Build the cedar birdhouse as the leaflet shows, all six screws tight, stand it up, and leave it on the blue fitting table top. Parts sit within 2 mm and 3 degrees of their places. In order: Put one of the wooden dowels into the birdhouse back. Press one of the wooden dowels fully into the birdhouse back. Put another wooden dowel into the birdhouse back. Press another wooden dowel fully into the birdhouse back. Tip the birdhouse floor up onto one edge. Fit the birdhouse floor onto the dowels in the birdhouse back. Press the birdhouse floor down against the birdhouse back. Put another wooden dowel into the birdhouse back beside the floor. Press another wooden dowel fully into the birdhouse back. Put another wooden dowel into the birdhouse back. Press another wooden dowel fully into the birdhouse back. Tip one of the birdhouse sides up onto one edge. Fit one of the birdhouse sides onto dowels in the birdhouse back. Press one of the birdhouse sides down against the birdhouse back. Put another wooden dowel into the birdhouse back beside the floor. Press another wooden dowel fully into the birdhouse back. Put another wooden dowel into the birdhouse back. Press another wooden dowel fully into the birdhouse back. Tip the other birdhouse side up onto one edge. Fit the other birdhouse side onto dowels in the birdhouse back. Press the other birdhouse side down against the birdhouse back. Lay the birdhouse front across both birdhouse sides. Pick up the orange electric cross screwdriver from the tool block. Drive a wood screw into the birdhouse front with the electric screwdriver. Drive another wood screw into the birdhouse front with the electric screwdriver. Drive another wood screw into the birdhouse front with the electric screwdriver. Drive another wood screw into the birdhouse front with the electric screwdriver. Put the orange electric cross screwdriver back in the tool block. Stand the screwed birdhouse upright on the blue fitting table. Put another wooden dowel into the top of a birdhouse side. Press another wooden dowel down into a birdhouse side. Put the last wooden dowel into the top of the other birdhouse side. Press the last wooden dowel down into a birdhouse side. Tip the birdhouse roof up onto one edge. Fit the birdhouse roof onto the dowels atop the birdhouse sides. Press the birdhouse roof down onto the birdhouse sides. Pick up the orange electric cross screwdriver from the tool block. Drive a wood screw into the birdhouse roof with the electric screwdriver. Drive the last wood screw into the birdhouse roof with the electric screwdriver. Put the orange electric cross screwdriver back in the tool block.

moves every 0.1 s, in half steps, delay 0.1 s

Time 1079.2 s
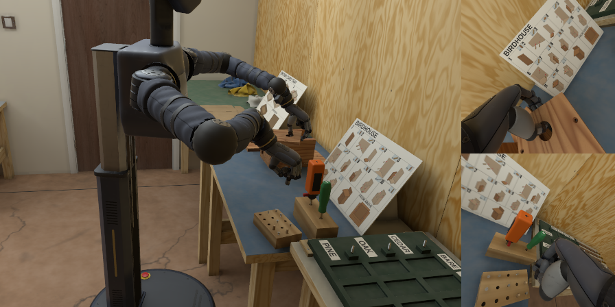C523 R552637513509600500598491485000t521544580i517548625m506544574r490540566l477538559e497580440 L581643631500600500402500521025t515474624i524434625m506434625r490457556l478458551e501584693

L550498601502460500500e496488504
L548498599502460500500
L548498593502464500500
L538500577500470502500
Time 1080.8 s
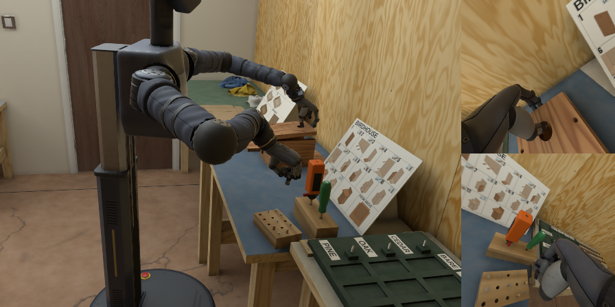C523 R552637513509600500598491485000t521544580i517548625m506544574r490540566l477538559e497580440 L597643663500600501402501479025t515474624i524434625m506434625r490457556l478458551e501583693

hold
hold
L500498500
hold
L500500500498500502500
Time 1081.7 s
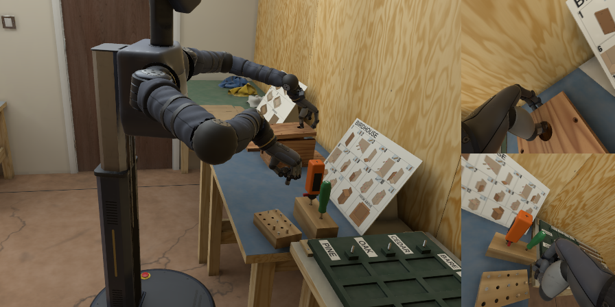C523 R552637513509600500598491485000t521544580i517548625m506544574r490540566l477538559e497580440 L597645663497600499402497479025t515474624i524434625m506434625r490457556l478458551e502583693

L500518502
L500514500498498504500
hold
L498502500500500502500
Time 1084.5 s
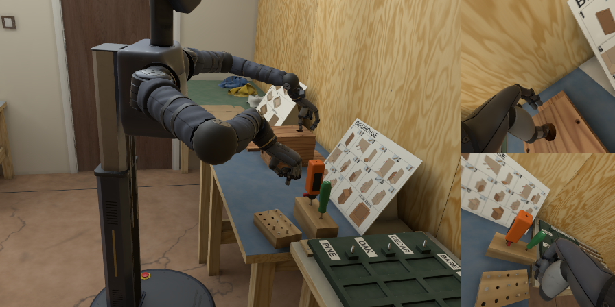C523 R552637513509600500598491485000t521544580i517548625m506544574r490540566l477538559e497580440 L597645663497600499402497479039t515480625i524426625m506426626r490459566l479461560e501583693

L498520498502500494500
L498512500
hold
hold
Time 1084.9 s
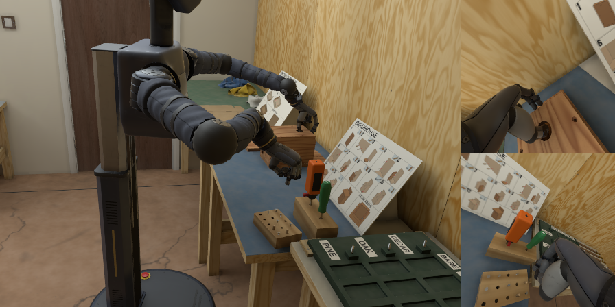C523 R552637513509600500598491485000t521544580i517548625m506544574r490540566l477538559e497580440 L597649663500600500402500479039t515480625i524426625m506426626r490459566l479461560e501585693

Lt500495500i500504500m500505500
Lt500494500i500505500m500506500
Lt500494500m500506500
Lt500495500i500505500m500506500
Lt500500499i500505500m500506499
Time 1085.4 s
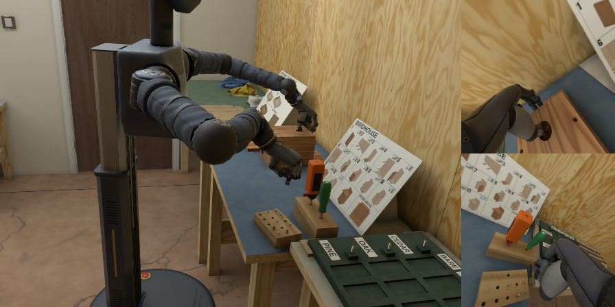C523 R552637513509600500598491485000t521544580i517548625m506544574r490540566l477538559e497580440 L597649663500600500402500479030t515476625i524430625m506431626r490459566l479461560e501585693

Li500505500m500501499
Lt500494499i499501500m500503499
Lt501484497i499503499m500505498r500500498l500500498
Lt502476494i499506498m499509497r500500497l500500497
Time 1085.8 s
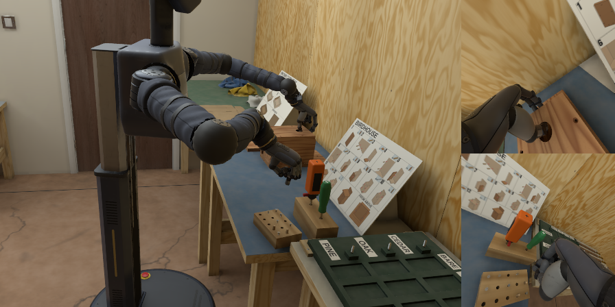C523 R552637513509600500598491485000t521544580i517548625m506544574r490540566l477538559e497580440 L597649663500600500402500479028t515477624i524434626m506434625r490459566l479461560e501585693

Lt502476493i499509497m499511496
Li499510497m499512496r500500497l501500497
L500494500r500500497
L502488500l501499498
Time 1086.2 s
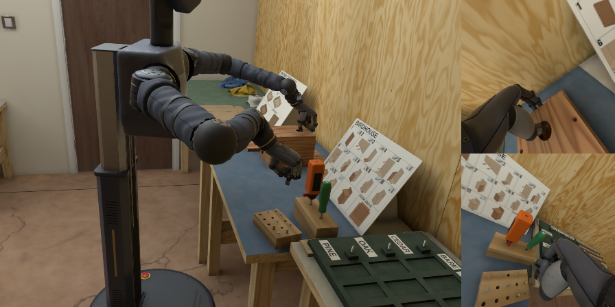C523 R552637513509600500598491485000t521544580i517548625m506544574r490540566l477538559e497580440 L597649663500600500402500479024t515473624i524434625m506434626r491460562l479461556e501585693

L502482500r499500497l500500498
L502480500
L500480500m500511496r500499497l500500498
L500484500
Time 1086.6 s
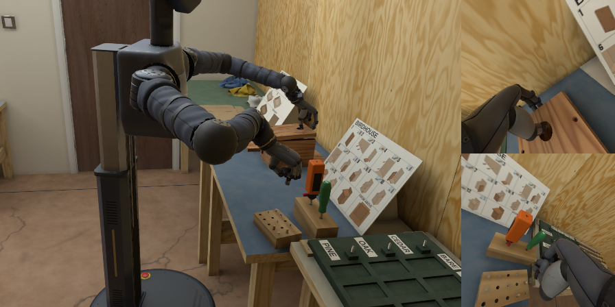C523 R552637513509600500598491485000t521544580i517548625m506544574r490540566l477538559e497580440 L597645663501600500402501479025t515474625i524434625m506435625r490460559l479461554e501584693

Le502492500
L500496500r499499498l500499499
hold
L498498500500502502500
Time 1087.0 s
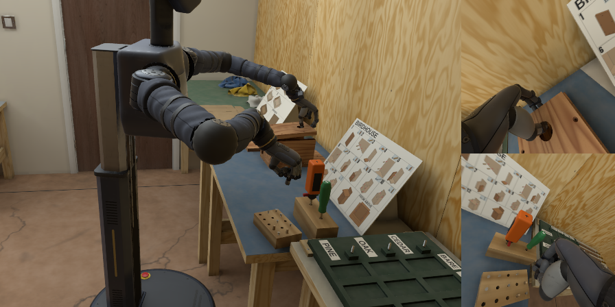C523 R552637513509600500598491485000t521544580i517548625m506544574r490540566l477538559e497580440 L597644663501600500402501479025t515474625i524434625m506435625r490458557l479460552e501583693

Lr500498499l500499499
hold
hold
L500506500500500504500
L500512500500500506500
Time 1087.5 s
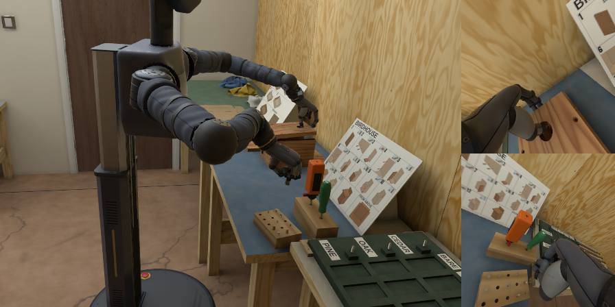C523 R552637513509600500598491485000t521544580i517548625m506544574r490540566l477538559e497580440 L597644663501600500402501480025t515474625i524434625m506435625r490457556l478459551e500583693

L500518500500502508500
L500518498498502510500
L500516498
L500510500
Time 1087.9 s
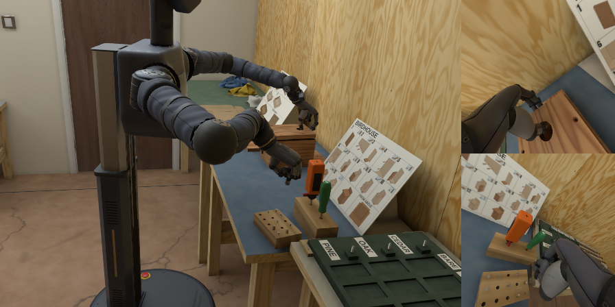C523 R552637513509600500598491485000t521544580i517548625m506544574r490540566l477538559e497580440 L597647663495600500402495481025t515474625i524434625m506435625r490457556l478459551e502584692

L500506500
hold
hold
hold
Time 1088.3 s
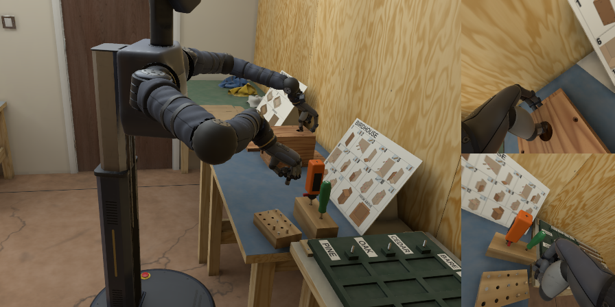C523 R552637513509600500598491485000t521544580i517548625m506544574r490540566l477538559e497580440 L597649663495600500402495481024t515474625i524434625m506435625r490457556l478459551e503584692

L500502500t500488497i499504499m500505498
L500500500502500502500t500499500i500500501m500500501
L500486500t500501500i500498500m500498500
L500470500t500502500i500497500m500497500
L500460500t500503499i500497499m500497499
L498462500t500506500i500494500m500493500r500501502l500501501
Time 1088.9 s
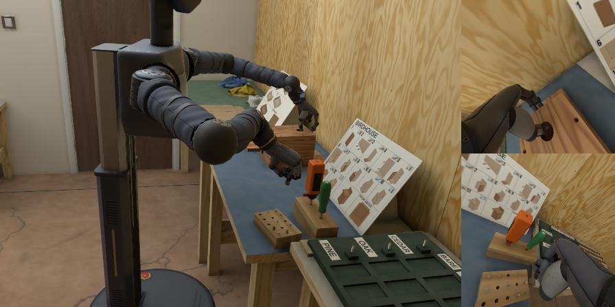C523 R552637513509600500598491485000t521544580i517548625m506544574r490540566l477538559e497580440 L597646663494600500402494480029t515476625i524432625m507432626r490457556l478459551e503583692

L498474500t500505500r500504504l501502505
L500490500t500503500r500501505l500501504
Lr500501503l500501503
Lr500499504l500500502
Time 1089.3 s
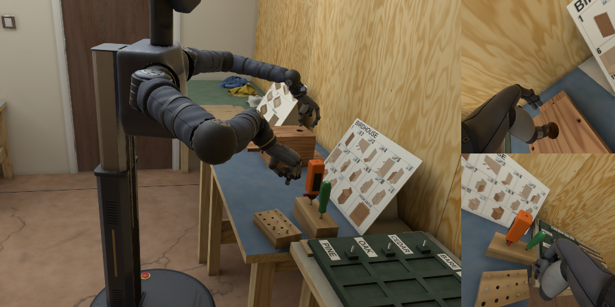C523 R552637513509600500598491485000t521544580i517548625m506544574r490540566l477538559e497580440 L597640663494600501402494480040t515481625i524427625m507426626r490459559l478460554e502582692

Lt500499500
Lr500499503l501500502
Lr500500502
Ll500500502
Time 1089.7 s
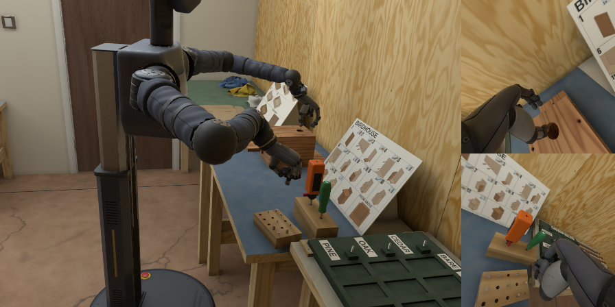C523 R552637513509600500598491485000t521544580i517548625m506544574r490540566l477538559e497580440 L597640663494600500402494480040t515481624i524426625m507425626r490458564l479461557e503582692

Lr500501501l500500502
Lr500501501
Lr500501501
R500492500e502490500 L500492500e498488500
R500478500e502476500 L500478500r500500501e498474500
R500462500e502462500 L500462500e498458500
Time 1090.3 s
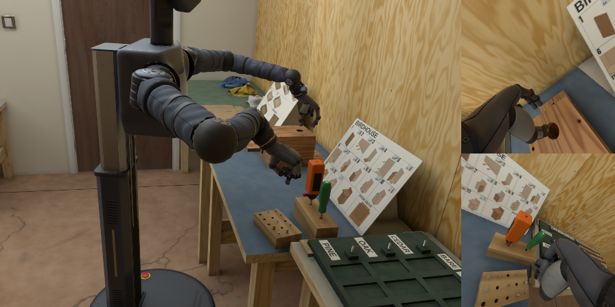C523 R552636513509600500598491485000t521544580i517548625m506544574r490540566l477538559e497579440 L597639663494600500402494481039t515481624i524426625m507425626r490460566l478461559e503581692

R498452500e500454500 L498450500e498454502
R498448500e500454500 L498446500e498456502
R500456500e500460500 L500456500e498462500
R500456500e500458500 L500458500e500460500
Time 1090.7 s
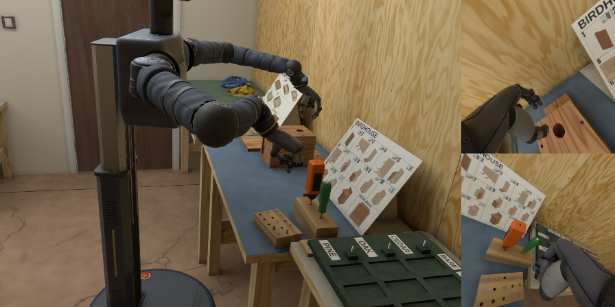C523 R552626513509600500598491485000t521544580i517548625m506544574r490540566l477538559e497570440 L597629663494600500402494481039t515481624i524426625m507425626r490460566l478461559e502572693

R500460500e500460500 L500462500e500458500
R500460500e500460500 L500460500e500460500
R500460500e500460500 L500460500e500460500
R500460500e500460500 L500460500e500458500
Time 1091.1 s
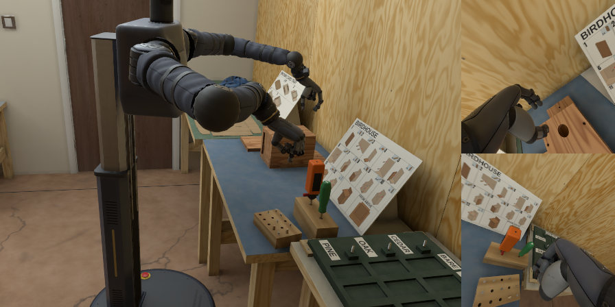C523 R552617513509600500598491485000t521544580i517548625m506544574r490540566l477538559e497561440 L597621663494600500402494480039t515481624i524426625m507425626r490460566l478461559e502564693

R500462500e500460500 L500460500e500460500
R500468500e500462500 L500468500e500462500
R500480500e502474502 L500482500e500472500
hold
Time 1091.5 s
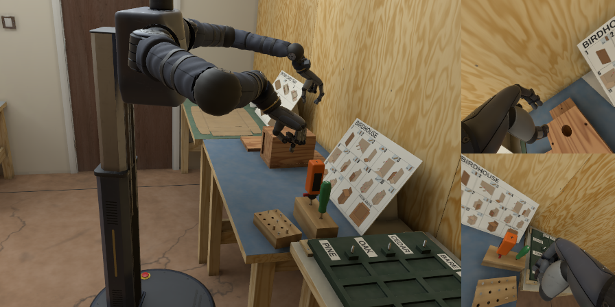C523 R552610513509600500598491485000t521544580i517548625m506544574r490540566l477538559e497553440 L597613663494600500402494480039t515481624i524426625m507425626r490460566l478461559e503555692

R500500500
hold
hold
hold
Rt500500503i500504501m500500501
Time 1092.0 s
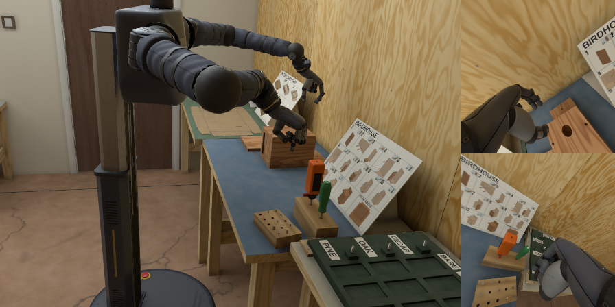C523 R552610513509600500598491485000t521544580i517548625m506544574r490540566l477538559e497552440 L597613663494600500402494481039t515481624i524426625m507425626r490460566l478461559e503554692

Rt499497520i499519504m499501514r500499506l501500502
Rt497478539i500537504m498513534r500500526l501498517
Rt495455540i502551500m498543547r498526551l499513541
Rt496451523i504538497m499554535r496563548l494546545
Rt498464505i504525495m500548516r497565527l494566524
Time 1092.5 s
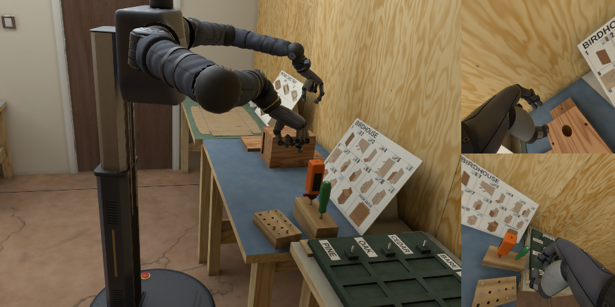C523 R552610513509600500598491485028t518525619i517581629m504557610r490541595l478536579e497552440 L597613663494600500402494481039t515481624i524426625m507425626r490460566l478461559e503554692

Rt499482498m500526502r500536506l497549504
Rr501515498l499525493
Rl500508496
Rt500502501i500502500m500500499r500504498l499502499
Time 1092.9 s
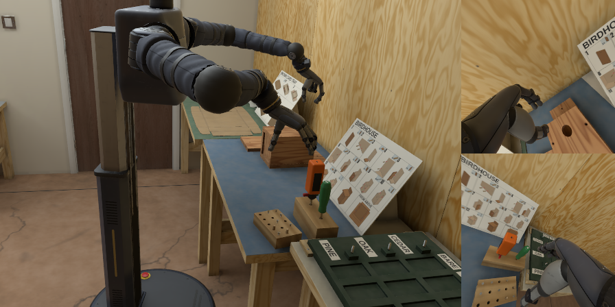C523 R552610513509600500598491485096t515488623i521602625m504605626r487602623l473600605e497552440 L597613663494600500402494480039t515481624i524426625m507425626r490460566l478461559e503554692

R512504508500496502500t500510501i500493500m500491500r500492499l500491504
R527512523500490504500t500516501i500490500m500488500r500489500l500491504
R549522539498482504500t500513501i500488500m500487500r500488500l501493503
R569530554498476506500i500489500m500488500r500488500l500493503
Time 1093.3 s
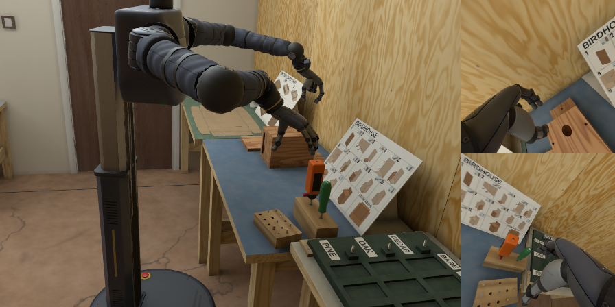C523 R554611515508600500599492488086t515496624i521595626m504598625r487598622l472596606e499552442 L597613663494600501402494480039t515481624i524426625m507425626r490460566l478461559e503554692

R579534562500472508500i500495500m500489500r500489500l500491502
R579534562500470508500t500501498i500496500m500495500r500495500e557508555
R569530554500474506500t500503499i500501500m499500500r500497500l500497500e549504551
R555524543500480504500t500511500i500491500m500496500r500498500e541502547
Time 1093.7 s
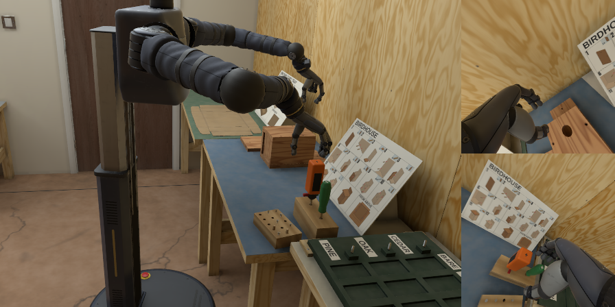C523 R570618527502600500600498508066t515504625i521586626m504585625r488586622l472586609e511554452 L597613664494600501402494480039t515481624i524426625m507425626r490460566l478461559e503554692

R533514527500488502500t500502500i500497500m500498500
R514504512t500508500i500496500m500497500
Rt500499500i500502500m500501500
hold
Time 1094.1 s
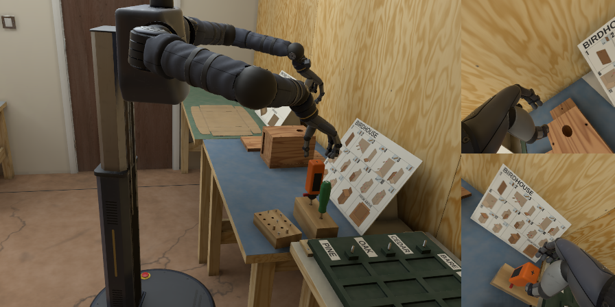C523 R578621534499600499598501518056t515511625i521582626m504583625r488584622l472586609e517554459 L597613664494600500402494480039t515481624i524426625m507425626r490460566l478461559e503553692

hold
hold
hold
R500516500502498500500
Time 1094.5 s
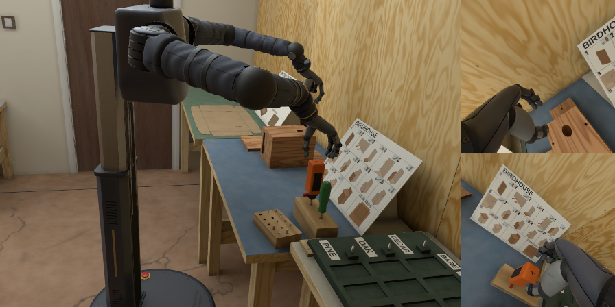C523 R577621534500600500598500518058t515510625i521583626m504584625r488584622l472586609e517555459 L597613663494600500402494481039t515481624i524426625m507425626r490460566l478461559e503553692

R498532498
R496550498502500498500
R498560500502500498500
R500568502
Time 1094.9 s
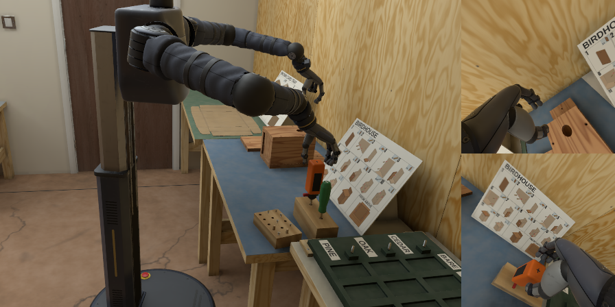C523 R577629534500600501598499518058t515510625i521583626m504584625r488584622l472586609e516558459 L597613663494600500402494481039t515481624i524426625m507425626r490460566l478461559e503553692

R500568500e500534512
R498562500e500530512
R500550502e500526510
R500530500
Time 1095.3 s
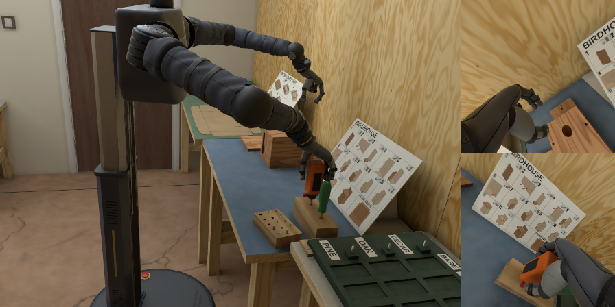C523 R577643534500600501598500518058t515510625i521583626m504584625r488584622l472586609e516566461 L597613663494600500402494481039t515481624i524426625m507425626r490460566l478461559e503553692

R500510500
hold
Rt500503500i500496500m500496500r500496500l500495500
Rt500504500m500495500r500495500l500494500
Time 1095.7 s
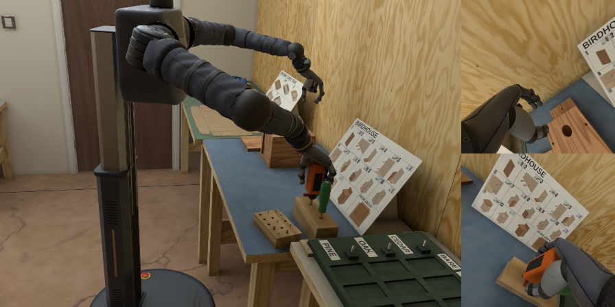C523 R577645534500600501598499518058t515510625i521583626m504584625r488584622l472586609e516568462 L597613663494600500402494481039t515481624i524426625m507425626r490460566l478461559e503553692

Ri500495500m500495500r500495500l500495500
Rt500504500i500495500m500495500r500495500l500495500
Rt500504500i500495500m500495500r500495500l500495500
Rt500504500i500494500m500495500r500495500l500495500
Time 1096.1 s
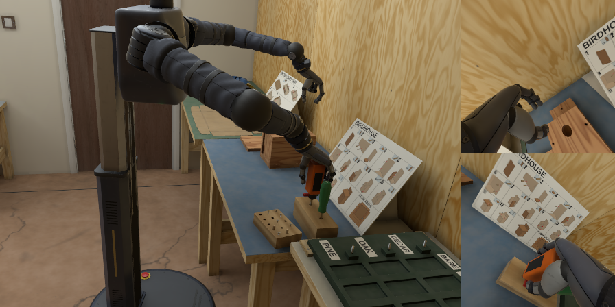C523 R577645534500600501598499518047t515515625i521576626m504577625r488577622l472578609e516568462 L597613663494600500402494480039t515481624i524426625m507425626r490460566l478461559e503553692

Rt500504500i500494500m500495500r500495500l500495500
Rt500500499i500499500m500499500r500494500l500495500
Rt501514497i500492498m500497499r500496499
Rt502527493i500485496m500493498r500496499
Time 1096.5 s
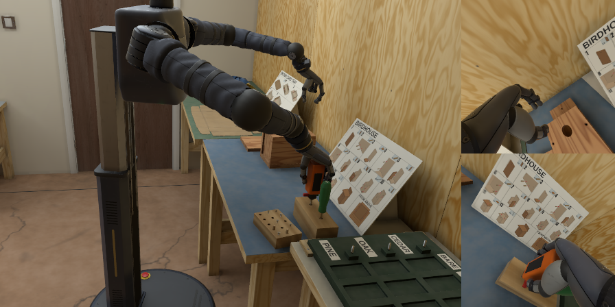C523 R577645534501600501598499518041t515518624i521574626m504574626r487572622l472572609e516568462 L597613663494600500402494480039t515481624i524426625m507425626r490460566l478461559e503553692

R498498500t503537488i500479494m500490497r500494498
R498484500t503535488
R500468500t503536487i499477493m501488496l500497500
R500448500r501494499
